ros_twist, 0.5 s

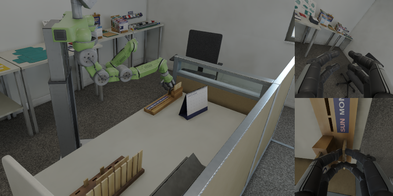R 690 66 79, 39 17 -91, -68 72 -15, 1, tips 18 -7 147, 18 9 147, -18 5 146, -18 -6 146. L 422 483 332, 11 98 -15, 82 0 58, 20, tips 19 18 147, 18 -18 147, -18 -18 147, -18 18 147. Base. Camera 229 -1612 939, 14 86 -48, 99 -14 4

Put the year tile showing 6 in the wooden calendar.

right_twist: {linear: {x: 0.001, y: -0.001, z: -0.010}, angular: {x: 0.03, y: 0.03, z: 0.00}}
right_gripper: {position: 0.000}
right_thumb: {thumb_x: 0.000, thumb_y: 0.000, thumb_z: 0.000}
right_index: {index_x: 0.000, index_y: 0.000, index_z: 0.000}
right_middle: {middle_x: 0.000, middle_y: 0.000, middle_z: 0.000}
right_ring: {ring_x: 0.000, ring_y: 0.000, ring_z: 0.000}
left_twist: {linear: {x: 0.000, y: 0.000, z: 0.000}, angular: {x: 0.00, y: 0.00, z: 0.00}}
left_gripper: {position: 0.020}
left_thumb: {thumb_x: 0.000, thumb_y: 0.000, thumb_z: 0.000}
left_index: {index_x: 0.000, index_y: 0.000, index_z: 0.000}
left_middle: {middle_x: 0.000, middle_y: 0.000, middle_z: 0.000}
left_ring: {ring_x: 0.000, ring_y: 0.000, ring_z: 0.000}
cmd_vel: {linear: {x: 0.000, y: 0.000}, angular: {z: 0.000}}
